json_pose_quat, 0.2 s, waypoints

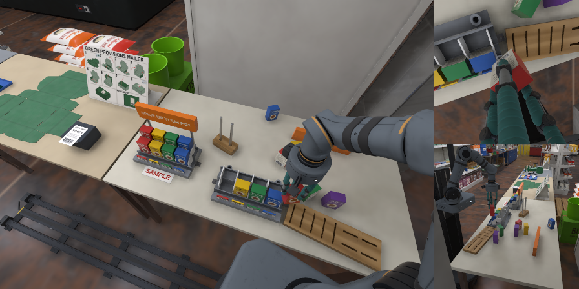R 356 128 205, 2 -9 -100, 62 -78 8, 42. Base. Camera 2 207 816, 50 31 -81, 52 -85 0
{"arm": {"position": [0.356, 0.128, 0.205], "rotation": [0.045, 0.943, 0.331, -0.005], "gripper": 0.042}, "base": [0.000, 0.000, 0.000]}

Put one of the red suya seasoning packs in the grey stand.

{"arm": {"position": [0.347, 0.182, 0.206], "rotation": [0.048, 0.959, 0.281, -0.002], "gripper": 0.038}}
